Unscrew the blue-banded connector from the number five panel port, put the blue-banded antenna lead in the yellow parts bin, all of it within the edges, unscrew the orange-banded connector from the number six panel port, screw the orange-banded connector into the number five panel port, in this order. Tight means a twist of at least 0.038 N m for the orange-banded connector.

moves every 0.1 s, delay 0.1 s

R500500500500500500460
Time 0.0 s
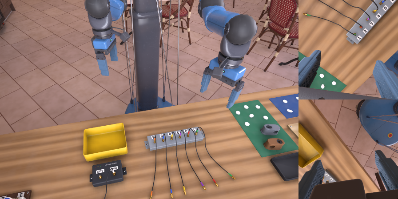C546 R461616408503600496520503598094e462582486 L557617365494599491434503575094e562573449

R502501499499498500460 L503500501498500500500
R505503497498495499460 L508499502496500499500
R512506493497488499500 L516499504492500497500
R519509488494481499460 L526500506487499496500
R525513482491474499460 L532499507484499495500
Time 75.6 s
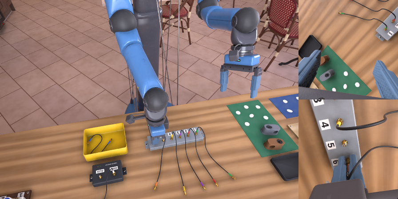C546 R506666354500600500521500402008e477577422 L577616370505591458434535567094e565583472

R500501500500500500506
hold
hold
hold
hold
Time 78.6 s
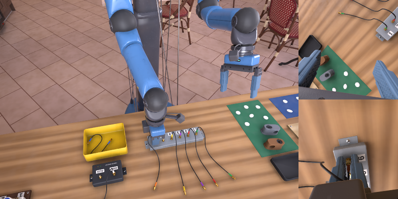C546 R505666354500600500479500598008e477577422 L577616370505591458434535567094e565583472

R500500500500498500500
R500500500500484500497
R500500500500468500500
R500500500500456500500
R500500500500449500500
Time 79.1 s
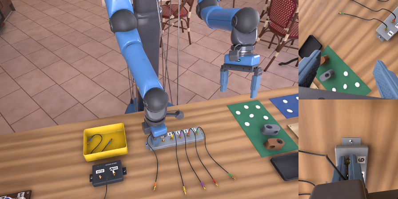C546 R505666354500600500455500589008e477577422 L577616370505591458435535567094e565583472

R500500500500446500500
R500500500500446500500
R500500500500446500500
R500500500500445500500
R500500500500446500500
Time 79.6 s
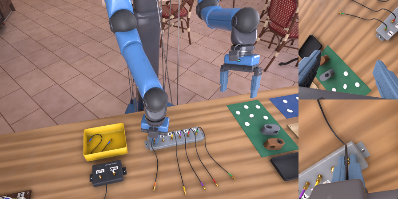C546 R505666354500600500400500509008e477577422 L577616370505591458434535567094e565583472

R500500500500446500500
R500500500500446500500
R500500500500446501500
R500499500500446501500
R500499500500446500500
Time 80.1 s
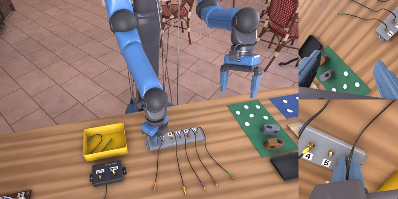C546 R505666354500600500442500418008e477577422 L577616370505591458434535567094e565583472

R500499500500451500500
R500499500500458500500
R500499500500474500500
hold
hold
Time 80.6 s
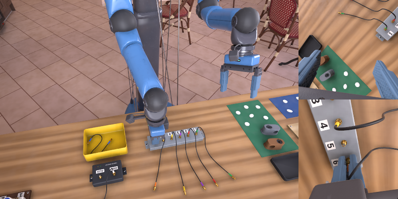C546 R505666354500600500520500402008e477577422 L577616370505591458434535567094e565583472

hold
hold
hold
hold
hold
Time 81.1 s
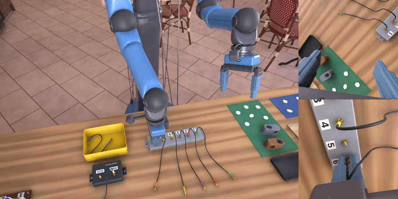C546 R505666354500600500521500402008e477577422 L577616370505591458434535567094e565583472

R500499500500500500506
hold
hold
hold
hold
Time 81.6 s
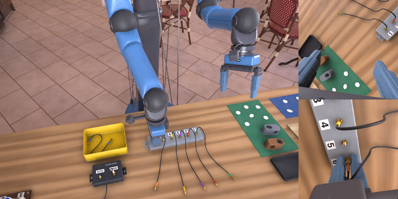C546 R506666354500600500521500402014e477577422 L577616370505591458434535567094e565583472

R500500501500511500500
R500500501500528500500
R500499501500541500500
R500499500500549500500
R500500500500553500500
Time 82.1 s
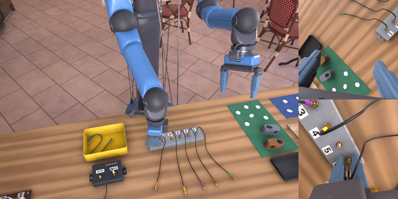C546 R506666354500600500483500401014e477577422 L577616370505591458434535567094e565583472

R500500500500554500500
R499500500500554500500
R500500500500554500500
R500500501500554500500
R500499500500554500500
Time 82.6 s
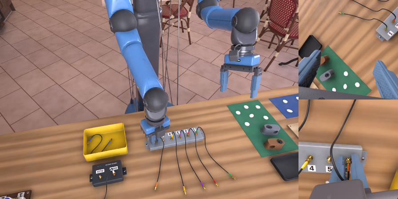C546 R505666354500600500407500464014e477577422 L577616370505591458434535567094e565583472

R500499500500554499500
R500500500500555499500
R500500501500555500500
R500500500500554500500
R500500500500550500500
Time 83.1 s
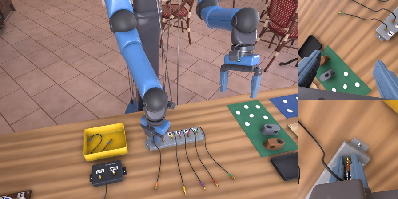C546 R506666354500600500423500563014e477577422 L577616370505591458434535567094e565583472

R500499500500545500500
R500499500500531500500
R500500501500513500500
hold
hold
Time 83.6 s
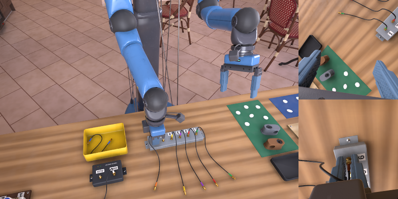C546 R506666354500600500479500598014e477577422 L577616370505591458434535567094e565583472

hold
R500500500500500500493
hold
hold
hold
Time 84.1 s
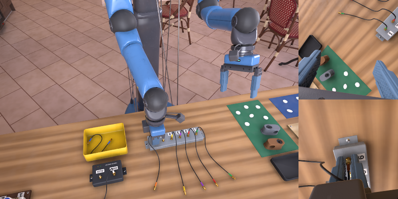C546 R506666354500600500479500598014e477577422 L577616370505591458434535567094e565583472

hold
hold
R499499500500499500497
R499499500500486500500
R500499500500469500500
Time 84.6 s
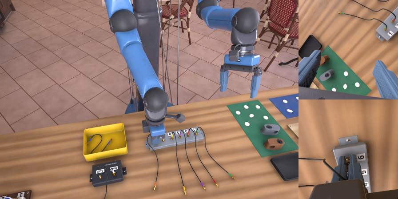C546 R506666354500600500478500598008e477577422 L577616370505591458434535567094e565583472

R500499500500456500500
R500499500500449500500
R500499500500447500500
R500499500500446500500
R500499500500446500500
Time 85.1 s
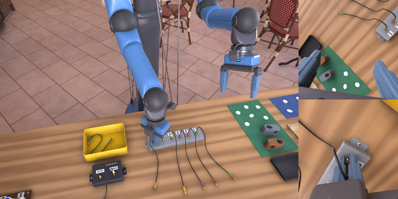C546 R506666354500600500414500550008e477577422 L577616370505591458435535567094e565583472

R500499500500445500500
R500499500500446500500
R500499500500446500500
R500499500500445500500
R500499500500446500500
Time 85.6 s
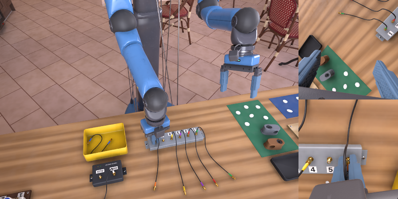C546 R505666354500600500413500450008e477577422 L577616370505591458435535567094e565583472

R500500500500446500500
R500500500500446500500
R500499500500450500500
R500499500500457500500
R500500500500473500500
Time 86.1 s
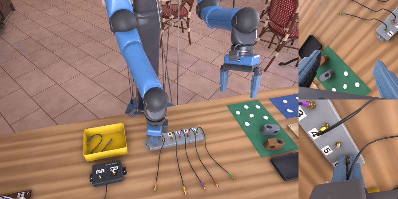C546 R505666354500600500497500400008e477577422 L577616370505591458435535567094e565583472

hold
hold
R500500500500500500500
hold
hold
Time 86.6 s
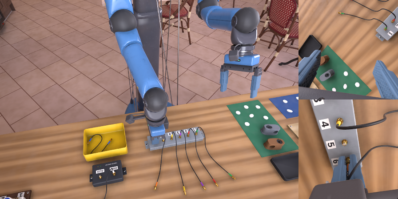C546 R505666354500600500521500402008e477577422 L577616370505591458434535567094e565583472

R500500500500500500506
hold
hold
hold
R500499500500503500500
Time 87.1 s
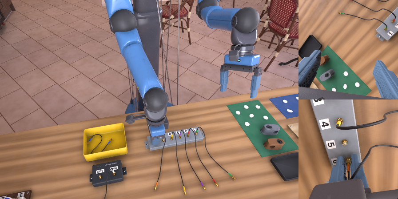C546 R505666354500600500521500402014e477577422 L577616370505591458434535567094e565583472

R500499500500518500500
R500500501500534500500
R500500501500545500500
R500500500500551500500
R500499500500554500500
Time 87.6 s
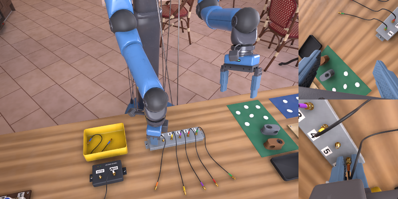C546 R505666354500600500475500403014e477577422 L577616370505591458434535567094e565583472

R500499500500554500500
R500500500500554500500
R500500500500554500500
R500500501500554500500
R500500501500554500500
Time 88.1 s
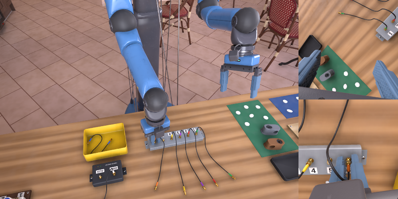C546 R505666354500600500404500472014e477577422 L577616370505591458434535567094e565583472

R500500500500554500500
R500499500500554500500
R500499500500554500500
R500500500500553500500
R500500500500549500500
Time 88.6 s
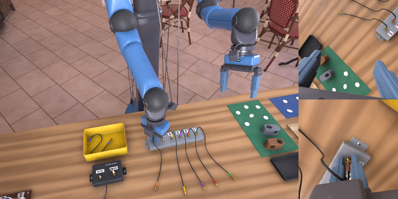C546 R505666354500600500428500569014e477577422 L577616370505591458434535567094e565583472

R500500500500541500500
R500499500500524500500
hold
hold
hold
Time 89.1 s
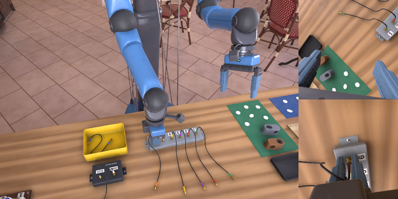C546 R506666354500600500479500598014e477577422 L577616370505591458434535567094e565583472

hold
hold
R500501501
hold
hold
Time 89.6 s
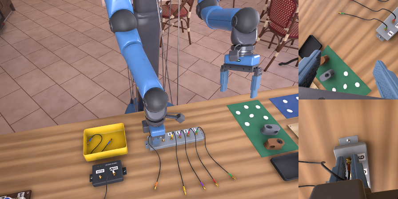C546 R505666354500600500479500598014e477577422 L577616370505591458434535567094e565583472

hold
R500499500499500500493
hold
R500500500500500500500
R500500500
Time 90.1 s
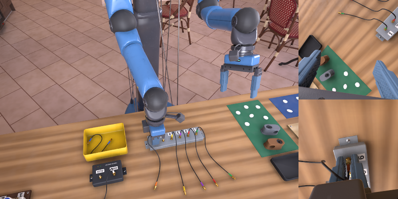C546 R505666354500600500479500598014e477577423 L577616370505591458434535567094e565583472

hold
hold
R500500500500500500497
R500500500500488500500
R500500500500470500500
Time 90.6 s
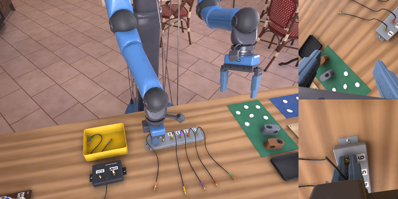C546 R506666354500600500479500598008e477577422 L577616370505591458434535567094e565583472

R500500500500457500500
R500500500500450500500
R500500500500447500500
R500500500500446500500
R500500500500446500500
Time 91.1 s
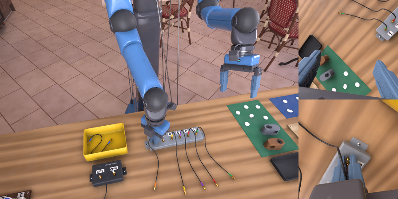C546 R505666354500600500415500552008e477577422 L577616370505591458435535567094e565583472

R500500500500446500500
R500500500500446500500
R500500500500446500500
R500500500500446500500
R500500500500445500500
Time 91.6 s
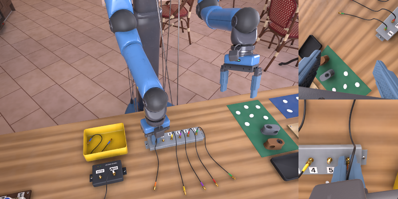C546 R505666354500600500412500452008e477577422 L577616370505591458435535567094e565583472

R500500500500445500500
R500500500500446500500
R500500500500450500500
R500500500500456500500
R500500500500471500500
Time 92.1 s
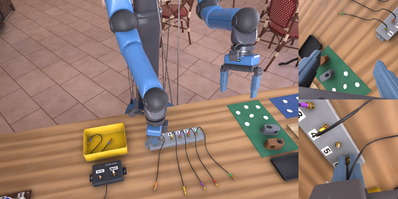C546 R505666354500600500495500400008e477577422 L577616370505591458434535567094e565583472

R500500500500489500500
hold
hold
hold
R500500500499500500506
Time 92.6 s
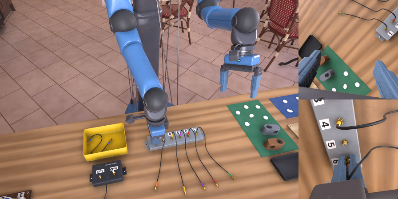C546 R505666354500600500521500402008e477577422 L577616370505591458434535567094e565583472

hold
R500500500500500500500
hold
R500499500500508500500
R500499501500524500500
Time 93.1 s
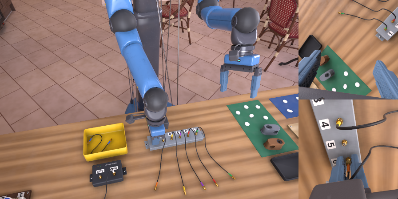C546 R505666354500600500521500402014e477577422 L577616370505591458434535567094e565583472

R500500501500539500500
R500500500500548500500
R500500500500552500500
R500500500500554500500
R500500500500555500500
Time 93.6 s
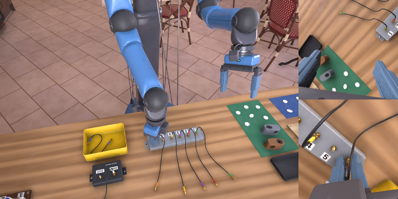C546 R505666354500600500449500414014e477577422 L577616370505591458434535567094e565583472

R500499500500554500500
R500499501500554500500
R500500501500554499500
R500500500500554499500
R500500500500555500500
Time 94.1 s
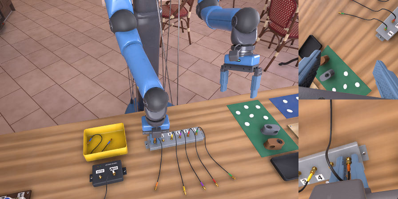C546 R505666354500600500400500501014e477577422 L577616370505591458434535567094e565583472

R500499500500554500500
R500499500500554500500
R500500500500552500500
R500500500500546500500
R500500500500534500500
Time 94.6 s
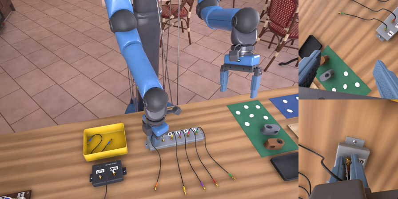C546 R505666354500600500450500587014e477577422 L577616370505591458434535567094e565583472

R500500500500516500500
R500499500500504500500
hold
R500500501
hold
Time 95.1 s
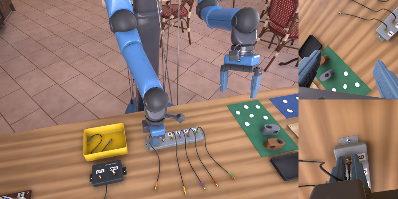C546 R506666354500600500479500598014e477577422 L577616370505591458434535567094e565583472

hold
R500500500500500500493
hold
hold
hold
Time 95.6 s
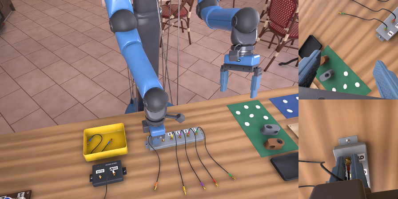C546 R506666354500600500479500598014e477577422 L577616370505591458434535567094e565583472

hold
hold
R499499500500499500500
R499499500500486500497
R500499500500469500500
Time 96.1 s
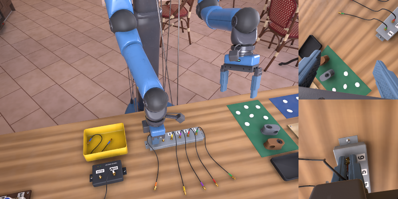C546 R506666354500600500478500598008e477577422 L577616370505591458434535567094e565583472

R500499500500456500500
R500499500500449500500
R500499500500447500500
R500499500500446500500
R500499500500446500500
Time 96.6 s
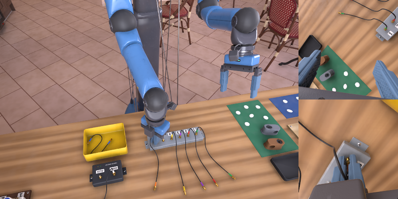C546 R505666354500600500414500550008e477577422 L577616370505591458435535567094e565583472

R500499500500446500500
R500499500500445500500
R500499500500445500500
R500499500500446500500
R500499500500446500500
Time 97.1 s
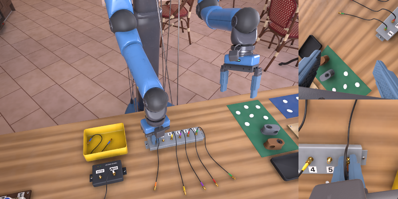C546 R505666354500600500413500450008e477577422 L577616370505591458435535567094e565583472

R500499500500446500500
R500499500500446500500
R500499500500450500500
R500499500500457500500
R500499500500473500500
